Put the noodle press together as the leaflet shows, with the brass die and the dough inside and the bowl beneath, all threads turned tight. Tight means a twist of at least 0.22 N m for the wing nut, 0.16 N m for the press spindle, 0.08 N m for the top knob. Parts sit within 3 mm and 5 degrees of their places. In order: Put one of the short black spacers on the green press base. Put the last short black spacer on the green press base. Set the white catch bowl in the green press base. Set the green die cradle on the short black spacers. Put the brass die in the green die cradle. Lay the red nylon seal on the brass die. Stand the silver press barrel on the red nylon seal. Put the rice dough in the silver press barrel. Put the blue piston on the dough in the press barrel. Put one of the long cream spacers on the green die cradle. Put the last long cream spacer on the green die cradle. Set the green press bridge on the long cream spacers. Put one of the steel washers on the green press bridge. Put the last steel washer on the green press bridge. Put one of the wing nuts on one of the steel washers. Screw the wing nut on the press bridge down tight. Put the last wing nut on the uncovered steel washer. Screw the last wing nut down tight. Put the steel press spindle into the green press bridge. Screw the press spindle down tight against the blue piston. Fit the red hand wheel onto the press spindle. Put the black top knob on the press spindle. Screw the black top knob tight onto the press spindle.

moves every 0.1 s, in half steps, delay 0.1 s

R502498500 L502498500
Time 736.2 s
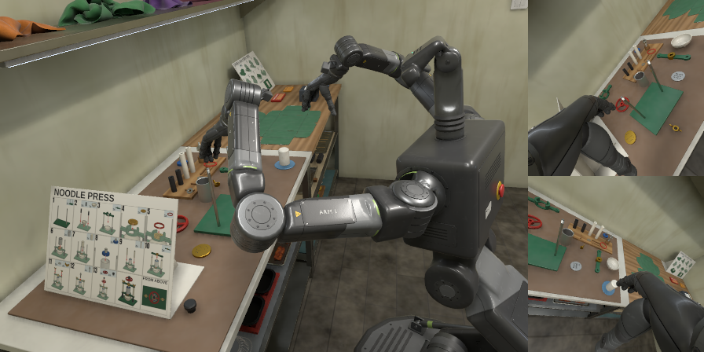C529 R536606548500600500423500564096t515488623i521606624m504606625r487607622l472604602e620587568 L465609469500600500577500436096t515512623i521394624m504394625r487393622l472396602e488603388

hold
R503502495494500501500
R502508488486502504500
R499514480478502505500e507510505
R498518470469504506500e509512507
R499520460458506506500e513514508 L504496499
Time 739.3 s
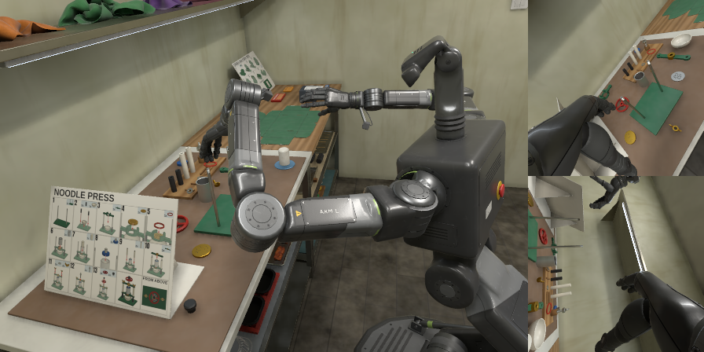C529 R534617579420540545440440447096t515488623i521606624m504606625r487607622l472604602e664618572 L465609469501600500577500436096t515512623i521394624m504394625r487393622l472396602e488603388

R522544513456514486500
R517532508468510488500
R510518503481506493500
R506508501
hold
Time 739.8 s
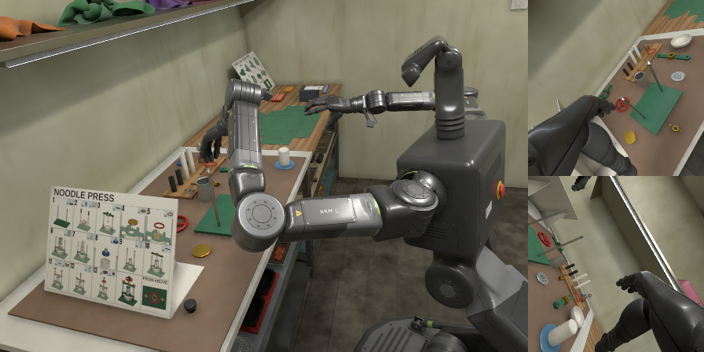C529 R539627581429561536430434474096t515488623i521606624m504606625r487607622l472604602e667618570 L465609469501600500577500436096t515512623i521394624m504394625r487393622l472396602e488603388

R502498498500500500500
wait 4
R502496498
R502494498
hold
hold
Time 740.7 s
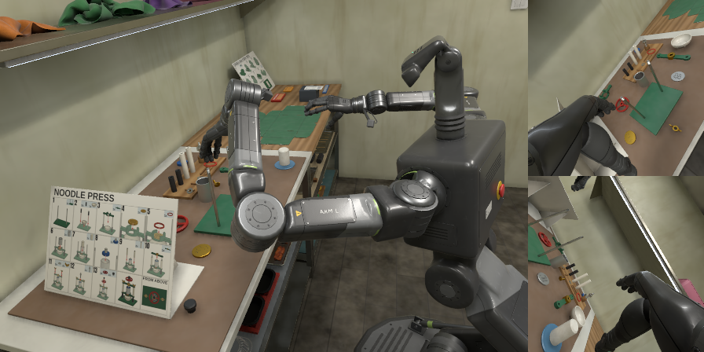C529 R539627581429561536430434474096t515488623i521606624m504606625r487607622l472604602e668618570 L465609469501600500577500436096t515512623i521394624m504394625r487393622l472396602e488603388

R504494497
R516476488495500493500e508486497
R531454476488502484500
R542436466483502476500
R545428460480500472500
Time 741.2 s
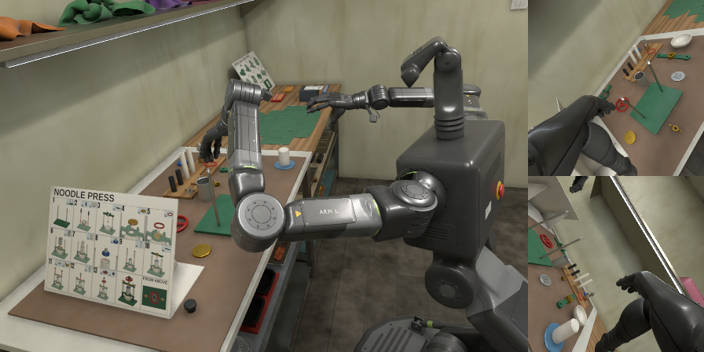C529 R542623579433566534426437477096t515488623i521606624m504606625r487607622l472604602e669616570 L465609469501600500577499436096t515512623i521394624m504394625r487393622l472396602e487604388

R545426460478500473500
R545426458476500473500
R545428460476500473500
R547428459474500473500
R547430459474500475500
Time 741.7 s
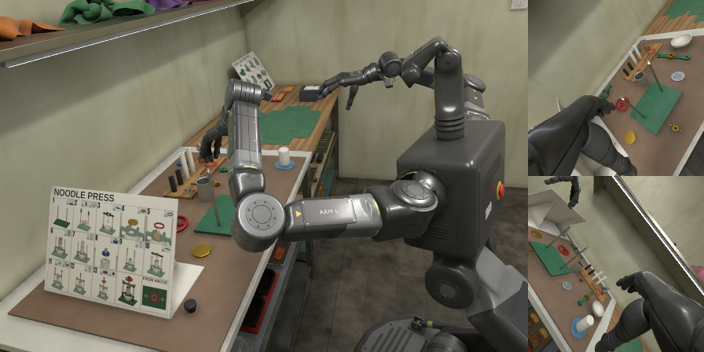C529 R554605569452585519412453489096t515488623i521606624m504606625r487607622l472604602e669608569 L465609469501600500577500436096t515512623i521394624m504394625r487393622l472396602e487604388

R547434461475500477500
R544442466479500479500
R535452473482500484500e488468498
R520472483489500491500e495478497
Re494494501
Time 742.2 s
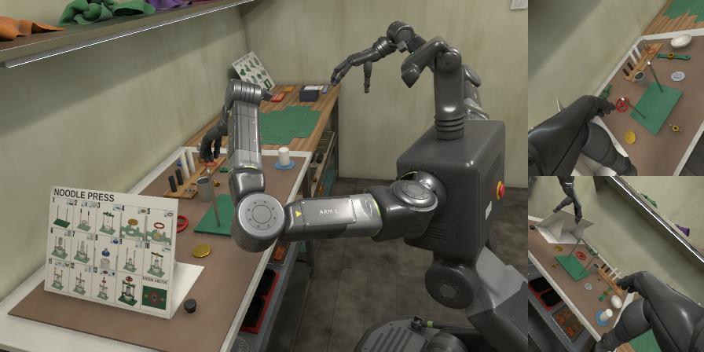C529 R566590559469595501405469496096t515488623i521606624m504606625r487607622l472604602e664600570 L465609469501600500577500436096t515512623i521394624m504394625r487393622l472396602e487604388

hold
R500498500
hold
B501499501
B504494503
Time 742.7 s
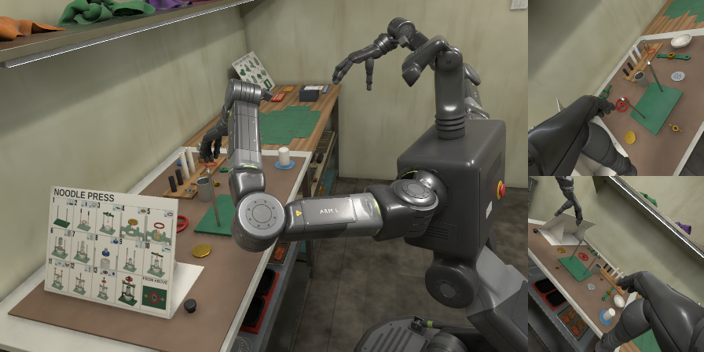C529 R567589558470596499405470497096t515488623i521606624m504606625r487607622l472604602e664599570 L465609469501600500577500436096t515512623i521394624m504394625r487393622l472396602e488603388

B508487506
B512481509
B516474512
B520468515
B524463518
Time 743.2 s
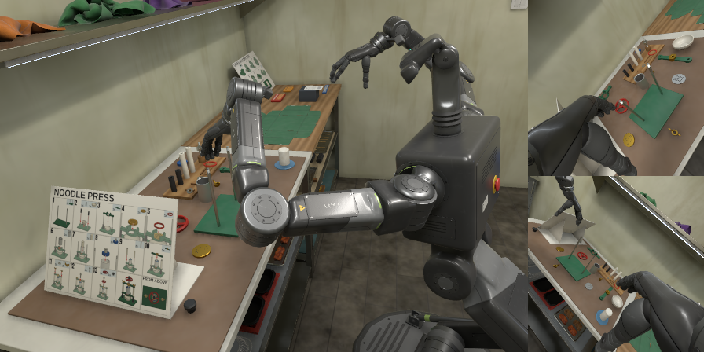C529 R565589565470596498405470494096t515488623i521606624m504606625r487607622l472604602e662599580 L465609474501600500578500438096t515512623i521394624m504394625r487393622l472396602e490603394

B527458521
B530453523
B533449525
B535446526
B537442528
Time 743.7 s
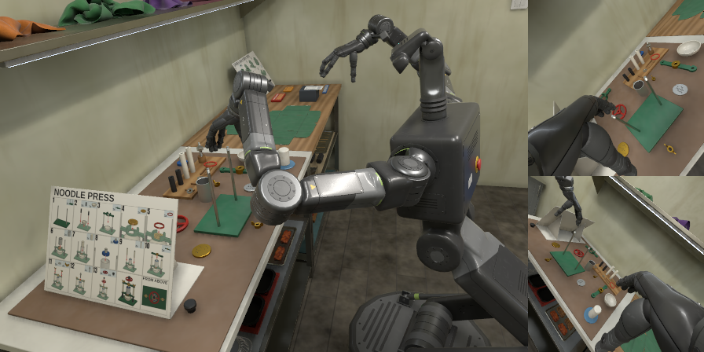C529 R558589589471595496405470487096t515488623i521606624m504606625r487607622l472604602e654599611 L466609490500600500583500444096t515512623i521394624m504394625r487393622l472396602e497603411

B538440529
B540439530
B540439530
B539439530
B539439530
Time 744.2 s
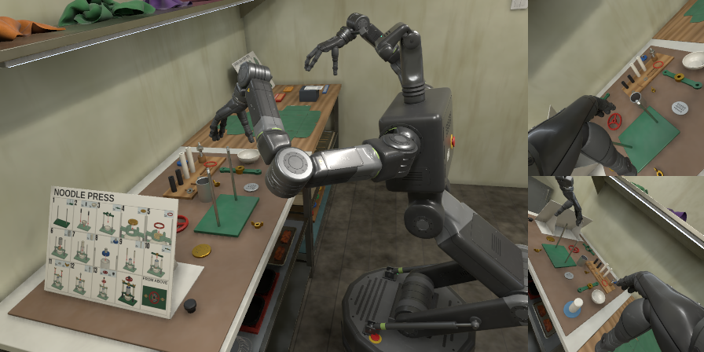C529 R547589620471595492407470477096t515488623i521606624m504606625r487607622l472604602e639599652 L466609512500600500588500453096t515512623i521394624m504394625r487393622l472396602e505603437

B538441529
B537444527
B535446526
B532450524
B530454523
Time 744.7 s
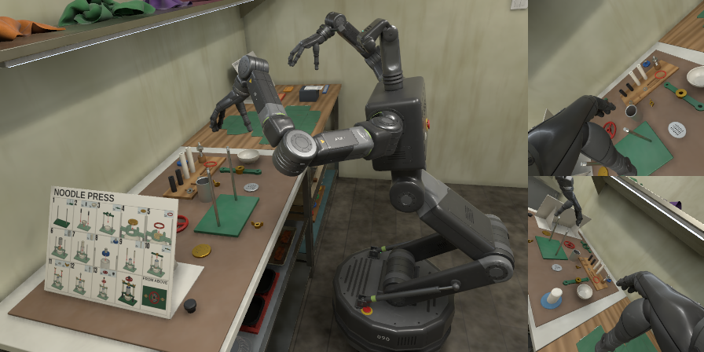C529 R532589649472595489410470467096t515488623i521606624m504606625r487607622l472604602e621599690 L463609533500600500593500463096t515512623i521394624m504394625r487393622l472396602e510603462

R505496493502500500500 B527458521
B523464518
B519469515
B516475512
R501496496 B511482508
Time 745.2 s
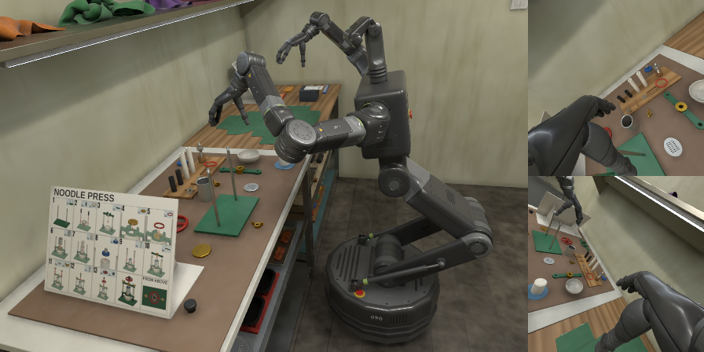C529 R520589668473596488413471461096t515488623i521606624m504606625r487607622l472604602e605599715 L460609547500600500595500470096t515512623i521394624m504394625r487393622l472396602e512603479

B507488505
hold
hold
hold
hold
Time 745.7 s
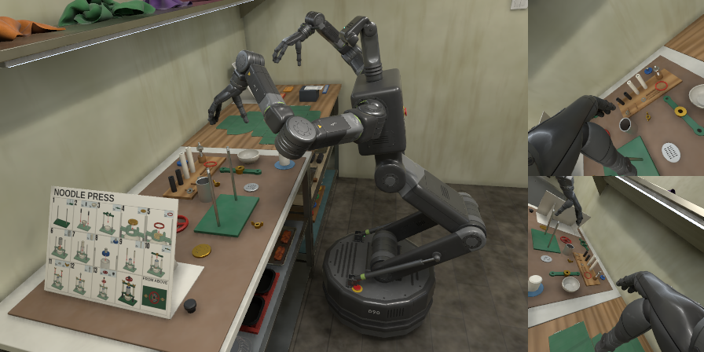C529 R517589672474596488414471459096t515488623i521606624m504606625r487607622l472604602e601599721 L459609550500600500596500471096t515512623i521394624m504394625r487393622l472396602e512603484

hold
hold
Li499500500m500505500r500501500
R504496497 Li497500500m500529496r500518501l500505503
Li496500500m501553477r500547490l503533506
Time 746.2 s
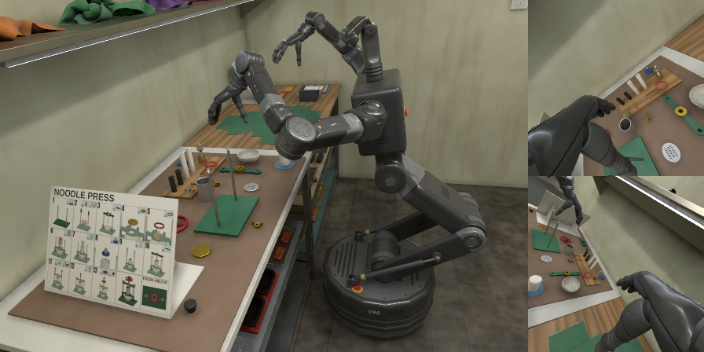C529 R517589672474596488413471459096t515488623i521606624m504606625r487607622l472604602e601599721 L459609550501600500596499471096t515512623i521394624m504395625r487393622l472396602e512603484

Li495500500m502552460r502562461l507560489
Lm502531456r503544450l507557460
Lm501510472r502518458l502529455
Lm500501489r501502481l501505470
Lm500500496
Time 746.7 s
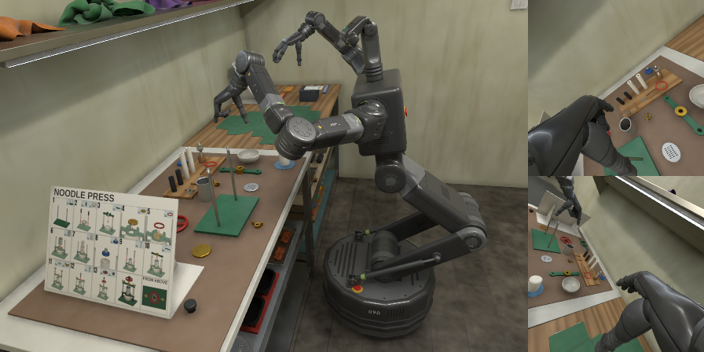C529 R517589672474596488414471459096t515488623i521606624m504606625r487607622l472604602e601599721 L459609550500600500596500471072t515512623i515395624m506456578r490460574l478463571e512603484

Lr500500497l501499496
Ll501500498
Lr500500499
hold
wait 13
L477514509506488499500t500499500i500504501
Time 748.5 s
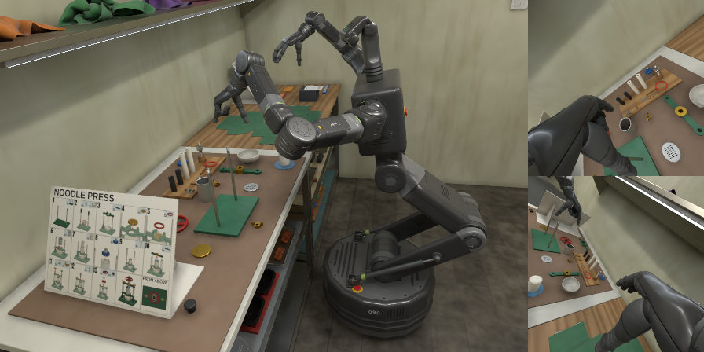C529 R517589672474596488414471459096t515488623i521606624m504606625r487607622l472604602e601599721 L459609550500600500596500471072t515512623i515395624m506456574r490460566l479461560e512603484

L452532521510478499500t500494502i500512502
L435548529514470496500t500488501i500517501
L428548534516468498500t500485501i500514501
L424550535516466500500i500511500
L424548535516464502500t500490500i500512500
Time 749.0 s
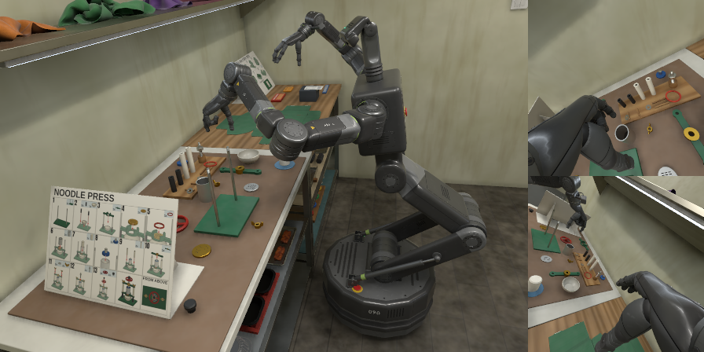C529 R517589672474596488413471459096t515488623i521606624m504606625r487607622l472604602e601599721 L444619557502599511600499493049t515498625i515413626m506456574r490460566l479461560e507606490

L424544533516464502500t500488500i500511500e474514546
L421540531517466504500t500489500i500510500e474510548
L417538526515466506500t500490500
L414540524515464506500t500501500i500502500
L414538522517464506500t500492499i501511498m500500499r500500499l500500499
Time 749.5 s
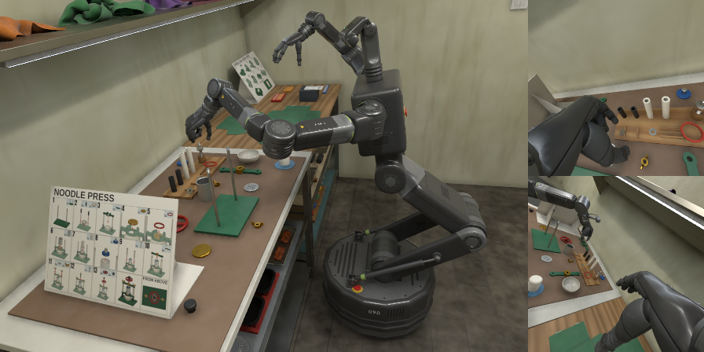C529 R517589672474596488413471459096t515488623i521606624m504606625r487607622l472604602e601599721 L423630565495597524597499524027t515483625i515427626m506456574r490460566l479461560e500611502

L416540518515464508500t500499500i500501500m500500501r500499500l500499500
L419544515516464510500t500495500l500499500
L425554514514464510500m500500501r500500501l500500501
L437566511514464510500e490524562
L450576507514466510500l500501500e495530551
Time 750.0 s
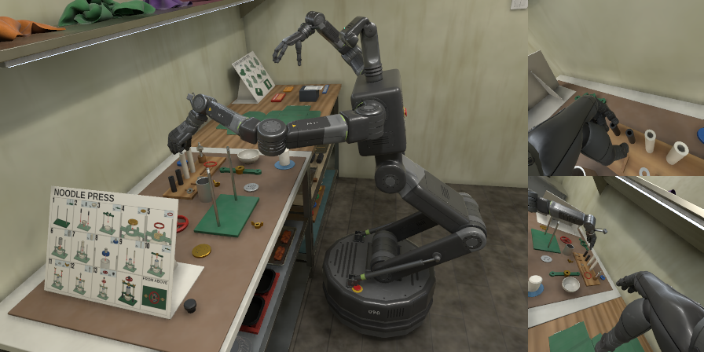C529 R517589672474596488414471459096t515488623i521606624m504606625r487607622l472604602e601599721 L401643570480593532585499553022t515480625i515428626m506456575r490460566l479461560e495616519

L470574504512470511500e498534533
L488568502509476509500
L496538499
hold
hold
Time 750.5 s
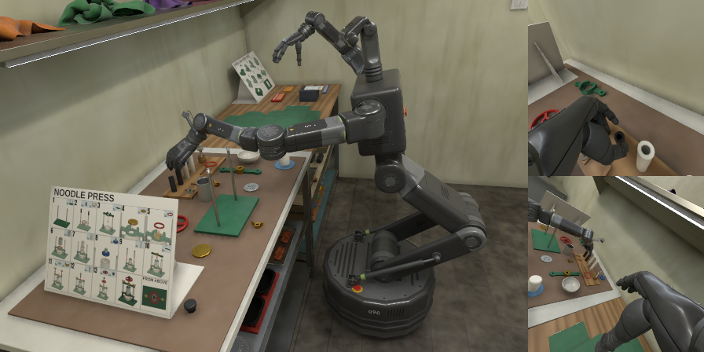C529 R517589672474596488414471459096t515488623i521606624m504606625r487607622l472604602e602599721 L395659571468588534573500568022t515479625i515428626m506456575r490460566l479461560e494623527

hold
hold
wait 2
L504496497
hold
hold
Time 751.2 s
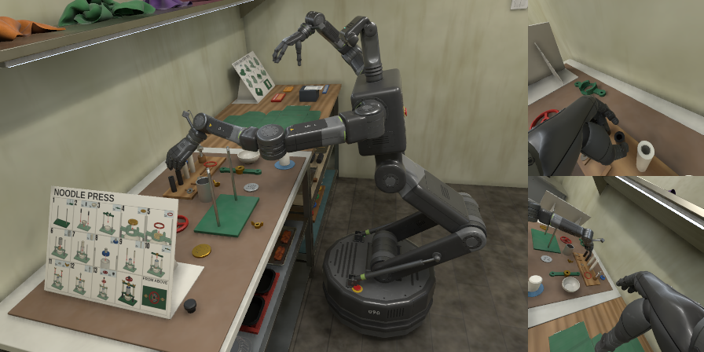C529 R517589672474596488414471459096t515488623i521606624m504606625r487607622l472604602e602599721 L395658571468588534573500568022t515479625i515428626m506456575r490460566l479461560e494623527

hold
L503512495
L503528494
L503536494
L501530496
L502516498
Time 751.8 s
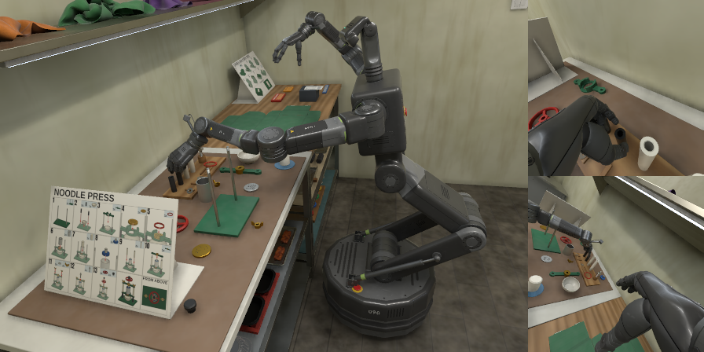C529 R517589672474596488414471459096t515488623i521606624m504606625r487607622l472604602e602599721 L395663571468588534573500568022t515479625i515428626m506456575r490460566l479461560e495626526

hold
hold
Lt500496500i500503500
Lt500494500i500506500
hold
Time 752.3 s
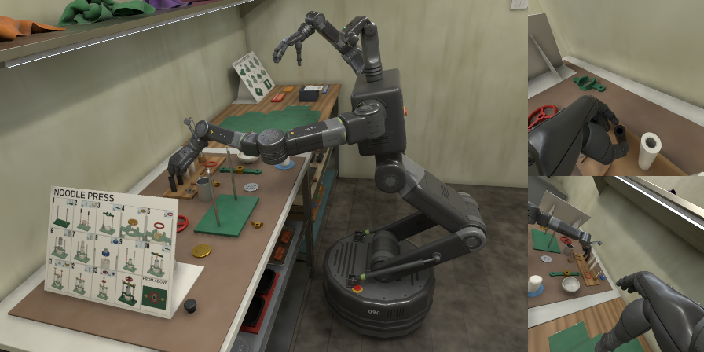C529 R517589672474596488414471459096t515488623i521606624m504606625r487607622l472604602e602599721 L395666570468588534573500568019t515477625i515430626m506456574r490460566l479461560e495627526

Lt500495500i500506500
Lt500495500i500506500
Lt499495500i500506500
Lt499495500i500506500
Lt500497499i500504499
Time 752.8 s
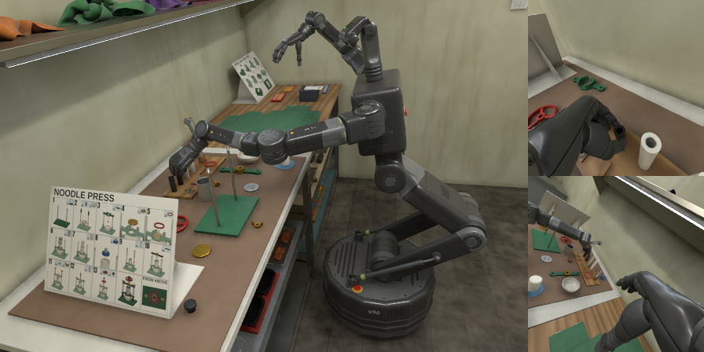C529 R517589672474596488414471459096t515488623i521606624m504606625r487607622l472604602e602599721 L395666570468588534573500568009t515470625i515437626m506456574r490460566l479461560e495627526

Lt501493497i501508497m500500498r500500498l500499498
Lt502489496i502512495m500500497r500500497l501500497
Lt502488496m500500497l501500497
Lm500500497r500500497l501499497
Lt501488497m500500497r500500497l501500497
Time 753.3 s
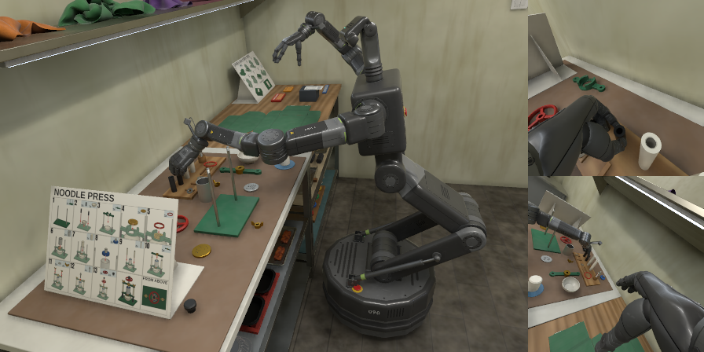C529 R517589672474596488414471459096t515488623i521606624m504606625r487607622l472604602e602599721 L395666570468588534573500568007t515470624i516439625m506456572r490460564l479461557e495627526

Lm500500497r500500497l500500498
Lm500500497r500500497l500500498
hold
L502478498m500500497r500499497l500499498
L502446498
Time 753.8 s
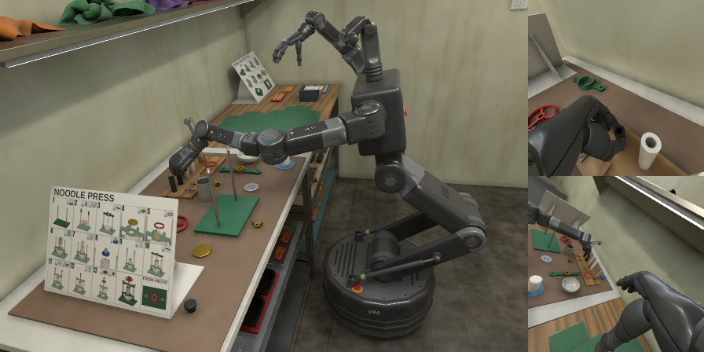C529 R517589672474596488414471459096t515488623i521606624m504606625r487607622l472604602e602599721 L395666570468588534573500568007t515470624i516439625m506456567r491460559l479460553e495627526

L508414497t502488497m500500497l500499498
L517400494m500500497r499499499e498452488
L532402483e502456467
L549412471e509466444
L560428453500508500500m500499499r500499499l500499499
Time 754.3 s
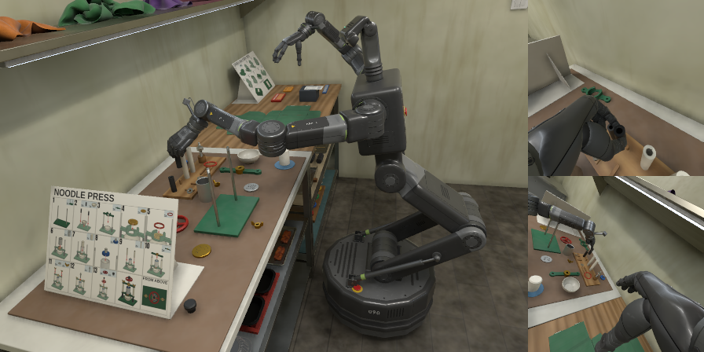C529 R517589672474596488414471459096t515488623i521606624m504606625r487607622l472604602e602599721 L400644569468588534573500568007t515470624i515439625m507456563r490459557l479459551e495618522

L562434439500520500500
L560442425500530498500
L557448417500536498500
L553452416502536500500
L549452415502536500500
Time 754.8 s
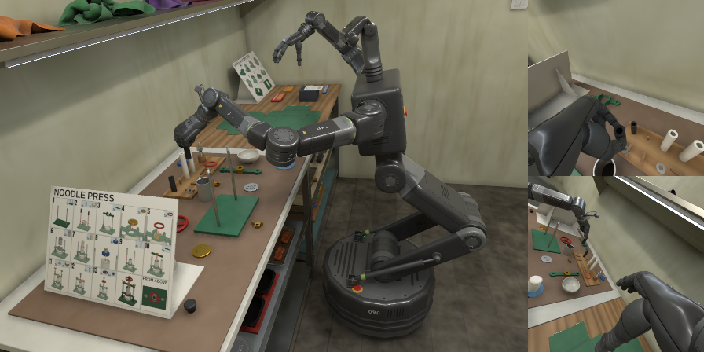C529 R517589672473596488414471459096t515488623i521606624m504606625r487607622l472604602e602599721 L415628552476588540586500551008t515469624i515439625m507455562r490458556l478458551e502615498

L547452413500536498500e550488426
L544452411500536500500
L544454409500536500500
L542456407500536500500
L542456407500536500500
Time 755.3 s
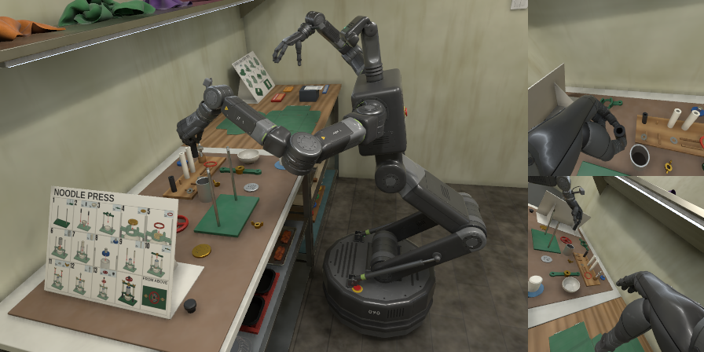C529 R517589672474596488414471459096t515488623i521606624m504606625r487607622l472604602e601599721 L427617529490588546598500522008t515469624i515439625m507455562r490458556l478458551e515613479

L540458408500534500500
L540460406500534498500
L540464406500536498500
L538470406500536500500
L535476404500534500500
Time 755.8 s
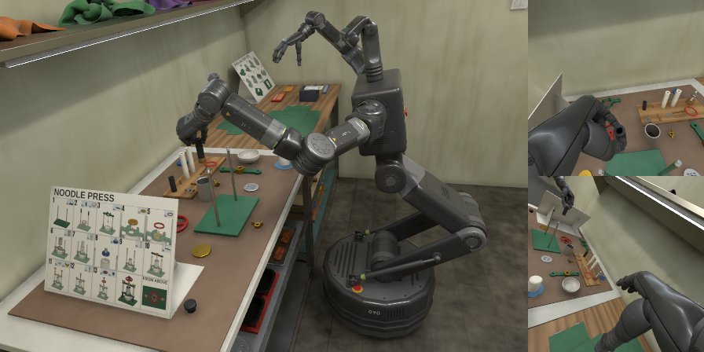C529 R517589672474596488414471459096t515488623i521606624m504606625r487607622l472604602e601599721 L438607505505588547600500491008t515469624i515439625m507455562r490458556l478458551e522611472

L530490421500528500500
L519508449498522500500
L511516474498512500500
L505508491
hold
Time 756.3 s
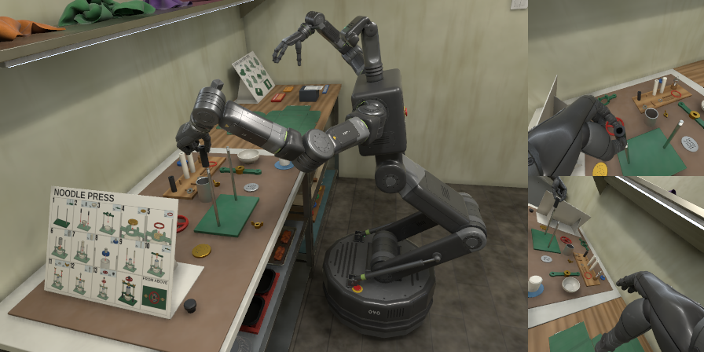C529 R517589672474596488413471459096t515488623i521606624m504606625r487607622l472604602e601599721 L443608490513588545596500472008t515469624i515439625m507455562r490458556l478458551e522608473

L502498502498500500500
hold
hold
L505500503
L505502507
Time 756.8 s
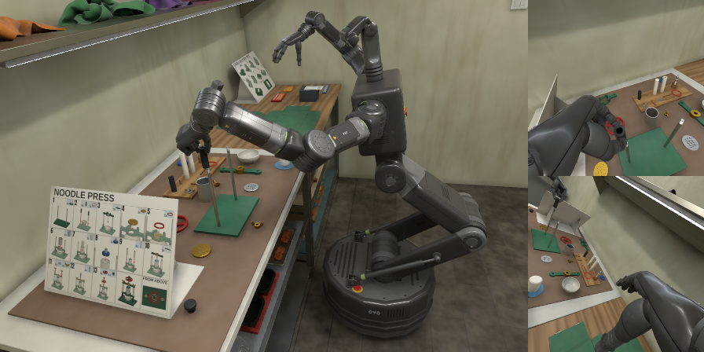C529 R517589672474596488414471459096t515488623i521606624m504606625r487607622l472604602e601599721 L443608490513588545596500472008t515469624i515439625m507455562r490458556l478458551e522609473

L505504509
L503504510
L503506508
L503508506
L505510503
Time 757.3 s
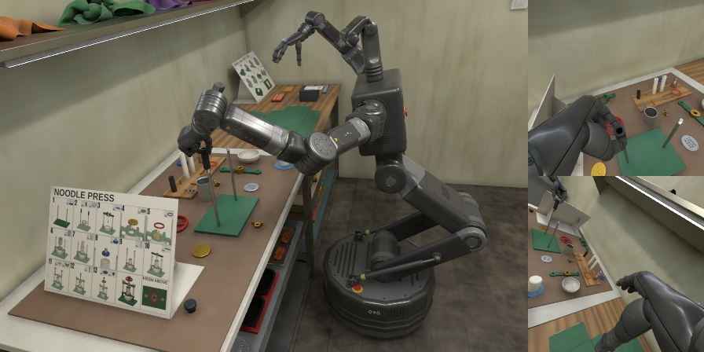C529 R517589672474596488414471459096t515488623i521606624m504606625r487607622l472604602e601599721 L443610492513588545596500472008t515469624i515439625m507455562r490458556l478458551e523610472

L504508501
L502506502
hold
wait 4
L504496501
L505496503
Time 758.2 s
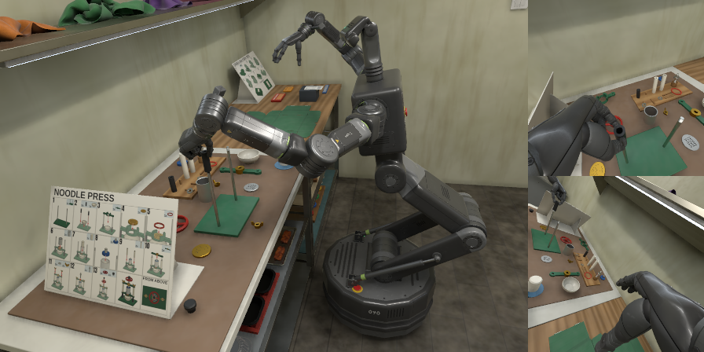C529 R517589672474596488414471459096t515488623i521606624m504606625r487607622l472604602e601599721 L443612492513588545596500472008t515469624i515439625m507455562r490458556l478458551e524612471

hold
hold
hold
L502516500e511500490
L502540500e520510483
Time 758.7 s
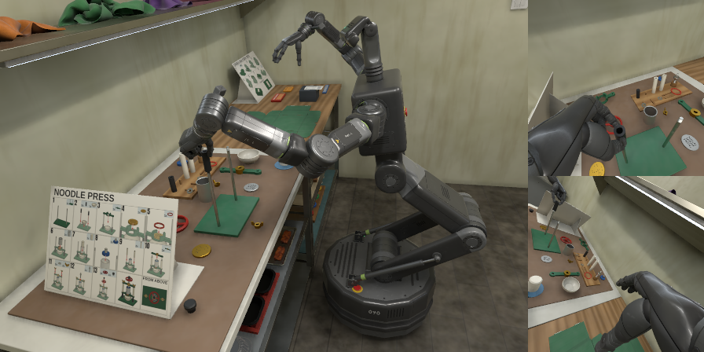C529 R517589672474596488414471459096t515488623i521606624m504606625r487607622l472604602e601599721 L444613492513588545596500472008t515469624i515439625m507455562r490458556l478458551e524612470

L504560499
L502574502
L502578500
L502580502
L502580502
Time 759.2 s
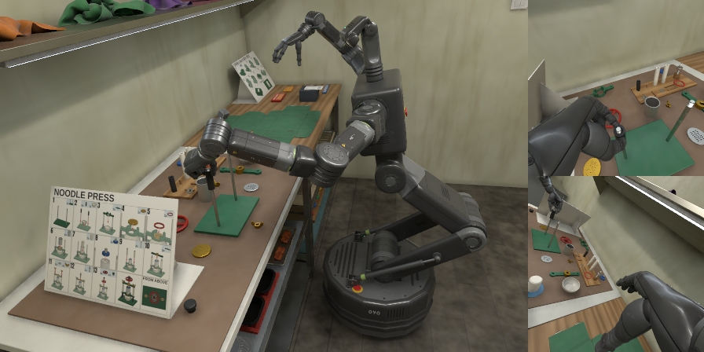C529 R517589672474596488414471459096t515488623i521606624m504606625r487607622l472604602e601599721 L444631492513588545596500472008t515469624i515439625m507455562r490458556l478458551e531616466

L502580502
L504582501
L502580502
L502578502
L502576502
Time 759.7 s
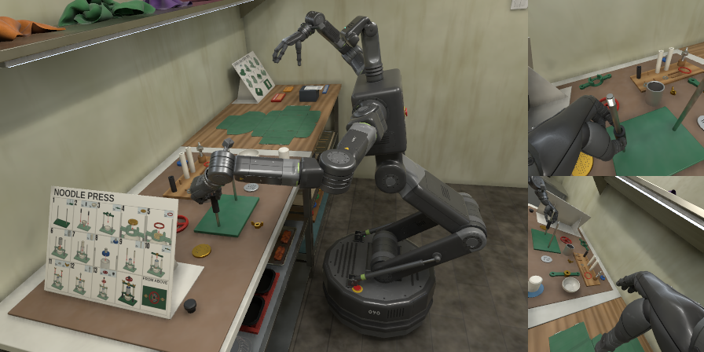C529 R517589672474596488414471459096t515488623i521606624m504606625r487607622l472604602e601599721 L444652492513588545596500472008t515469624i515439625m507455562r490458556l478458551e536620462

L502562502
L502542502t501491498i501508498r500499500
L502520502t500497499i500503499
Lt500501500i500499500r500501500
Lt500502500i500499500r500501500
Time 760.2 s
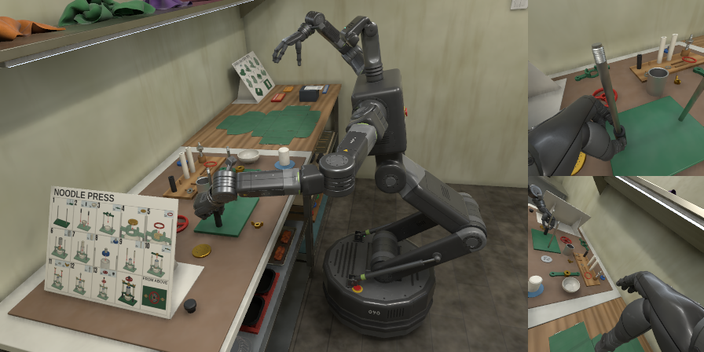C529 R517589672474596488414471459096t515488623i521606624m504606625r487607622l472604602e601599721 L444665492513588545596500472009t515470624i515438625m507455562r490457556l478458550e537622462

Lt500502500i500498500
Lt501502500i500498500
Lt501505500i500494500m500500502r500500501l500501501
L502498502t500505500i500493500m500503504r500502503l500501503
Lm500502508r500501506l501502506
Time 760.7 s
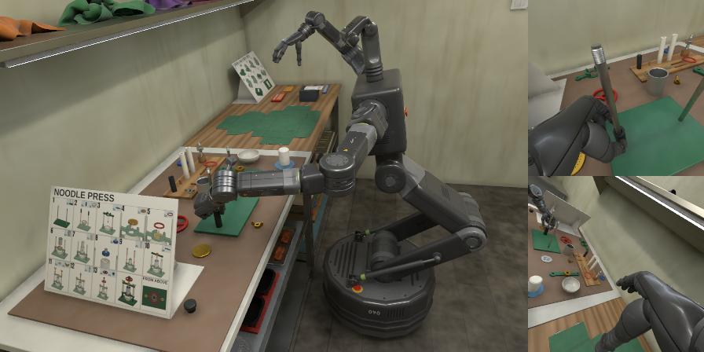C529 R517589672474596488414471459096t515488623i521606624m504606625r487607622l472604602e601599721 L444665492513588545596500472016t515474624i515433625m507455563r490458557l478459551e537622462

Lt500502500m500502508r500501504l500500504
Lt500501500m500500506r500500503l500500502
Lm500499504r500500502l500500502
Lm500499502
Lr500500502
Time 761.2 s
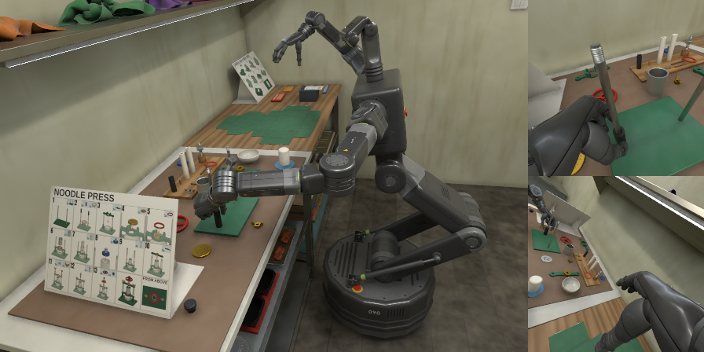C529 R517589672474596488414471459096t515488623i521606624m504606625r487607622l472604602e601599721 L444665492513588545596500472019t515477624i515429625m507457573r490460563l478460557e537622462

Lr500500502l500500502
Lr500500502
L502478498t500501500i500499500r500500502
L499446494l501501501
L494416483
L488400471t500501500
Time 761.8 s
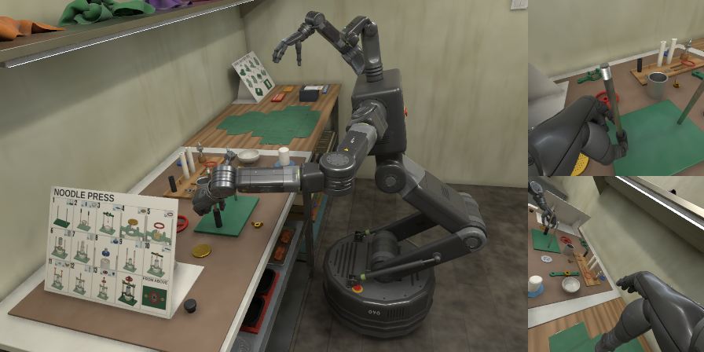C529 R517589672474596488413471459096t515488623i521606624m504606625r487607622l472604602e601599721 L443658491513588545596500472021t515478624i515428625m507456574r490460566l479461559e537622462

L481394462500498500500e463482523
L476392459500490500500e459474526
L471392464500480500500e457468528
L464394473500470500500
L452398490498462500500
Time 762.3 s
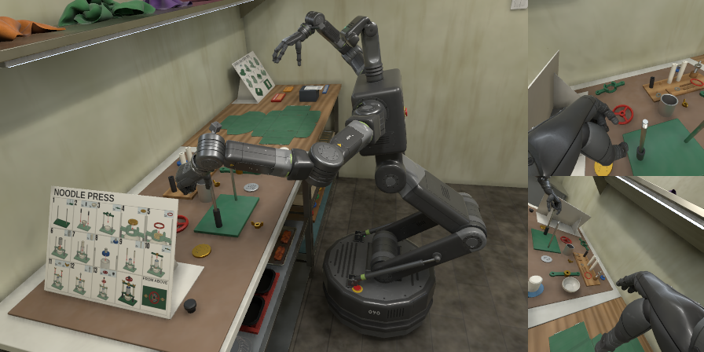C529 R517589672474596488413471459096t515488623i521606624m504606625r487607622l472604602e601599721 L437631481509588546598500481021t515479624i515428625m507456574r490460566l479461560e528617468

L441412514498460500500
L432434546498460500500
L429460570498460500500
L429484588498458502500
L435500598500458502500
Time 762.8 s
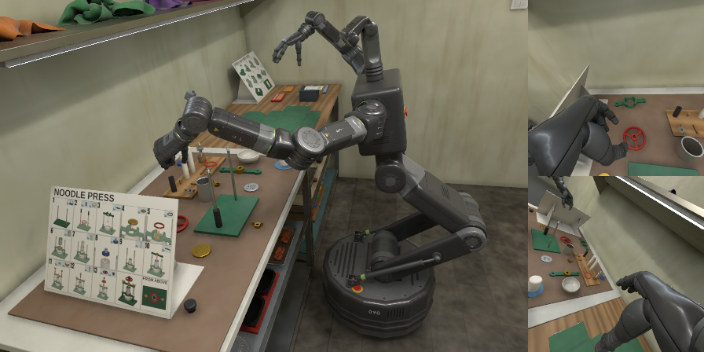C529 R517589672474596488413471459096t515488623i521606624m504606625r487607622l472604602e601599721 L420614490493589546599499517022t515479624i515428625m507456574r490460566l479461560e517608478

L443512601500460502500e468500535
L448516604500460502500e467496541
L451522602500460502500
L456526605500460502500
L458530605500460500500
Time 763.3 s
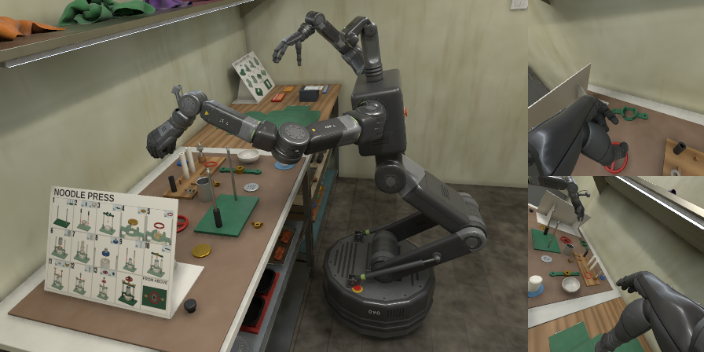C529 R517589672474596488413471459096t515488623i521606624m504606625r487607622l472604602e601599721 L404619516476588540586500550022t515479624i515428625m507456574r490460566l479461560e508608488

L462532606500460500500
L468536605500458500500
L474544605500458500500
L477554600500462502500
L482568591500468502500e478512606
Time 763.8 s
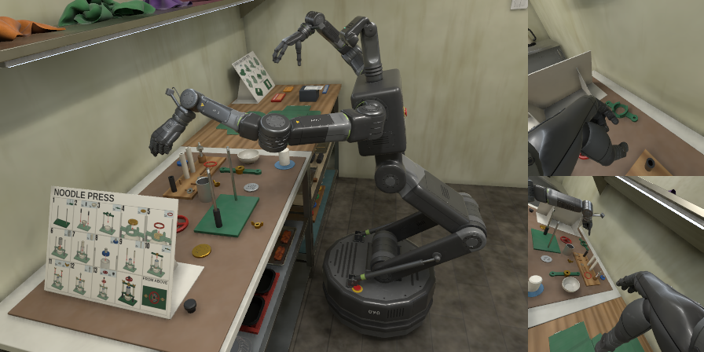C529 R517589672474596488413471459096t515488623i521606624m504606625r487607622l472604602e601599721 L394629543464589529563500578022t515479624i515428625m507456574r490460566l479461560e497609511

L490582572500478500500
L495594551
L500598530
L502584512
L503558504
